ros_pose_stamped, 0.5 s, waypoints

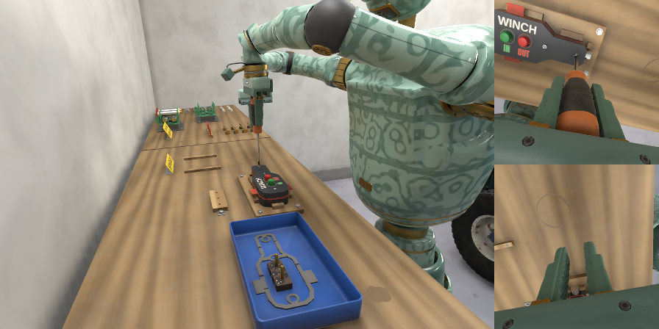R 395 -318 148, -1 0 -100, -100 -1 1, 18. L 434 -134 201, 0 0 -100, 5 -100 0, 29. Base. Camera 619 662 375, -17 -92 -35, -98 20 -5
right_pose: {position: {x: 0.3951, y: -0.3176, z: 0.1482}, orientation: {x: 0.710, y: -0.704, z: -0.003, w: 0.000}}
right_gripper: {position: 0.0183}
left_pose: {position: {x: 0.4344, y: -0.1343, z: 0.2005}, orientation: {x: -1.000, y: -0.025, z: 0.000, w: 0.001}}
left_gripper: {position: 0.0290}
base: {forward: 0.0000, left: 0.0000, turn_left: 0.000}

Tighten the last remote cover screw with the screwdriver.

right_pose: {position: {x: 0.3954, y: -0.3178, z: 0.1478}, orientation: {x: 0.710, y: -0.704, z: -0.004, w: 0.001}}
left_pose: {position: {x: 0.4339, y: -0.1350, z: 0.1972}, orientation: {x: -0.939, y: 0.343, z: 0.003, w: 0.003}}
left_gripper: {position: 0.0000}
base: {forward: 0.0000, left: 0.0001, turn_left: 0.000}
